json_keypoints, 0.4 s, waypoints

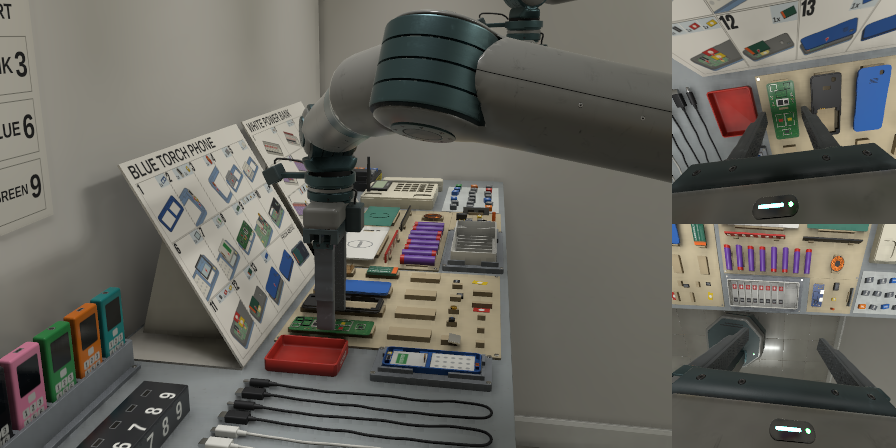R 451 -435 233, 0 0 -100, 0 -100 0, 128. L 662 96 31, 0 0 -100, 10 -99 0, 63. Base. Camera 357 997 412, 30 -92 -26, -95 -31 -1
{"right": {"points": [451.4, -435.3, 353.4, 451.1, -361.1, 233.6, 451.1, -509.1, 233.3]}, "left": {"points": [662.1, 95.9, 151.4, 666.7, 54.6, 31.4, 658.0, 137.5, 31.5]}, "base": [0.0, 0.0, 0.000]}

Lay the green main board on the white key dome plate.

{"right": {"points": [451.5, -435.5, 353.3, 451.2, -361.2, 233.5, 451.2, -509.2, 233.1]}, "left": {"points": [663.1, 95.2, 138.7, 667.3, 57.8, 18.7, 659.4, 132.8, 18.8]}, "base": [0.0, -0.1, 0.000]}
